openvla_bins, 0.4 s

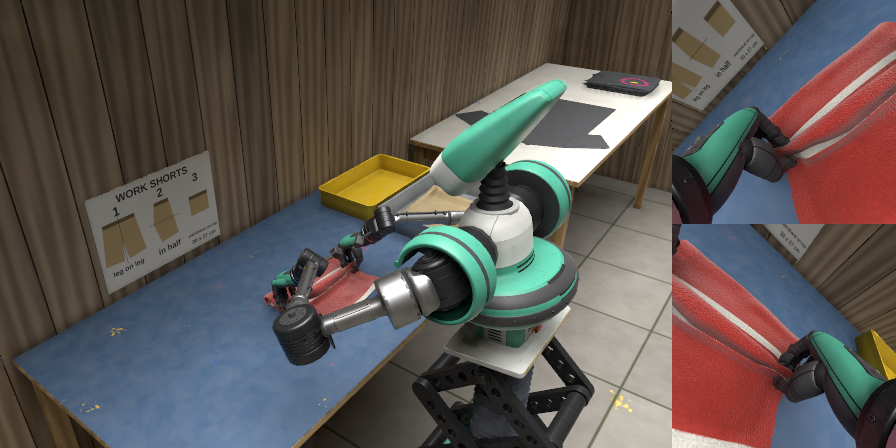R 43 133 1812, -1 86 50, -81 -30 51, 9, tips 16 33 124, 21 58 126, 4 57 125, -13 52 122, -28 88 110. L -119 219 1670, 0 86 52, 69 37 -62, 4, tips 17 -27 124, 21 -45 124, 5 -47 125, -12 -47 121, -27 -48 109. Base. Camera 1035, -3 -87 -50

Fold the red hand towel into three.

128 128 128 128 128 128 189 124 69 145 129 178 138 127 170 134 127 165 131 127 138 124 128 128 128 128 128 128 174 124 183 143 131 72 140 127 81 135 126 85 130 125 90 126 128 128 128
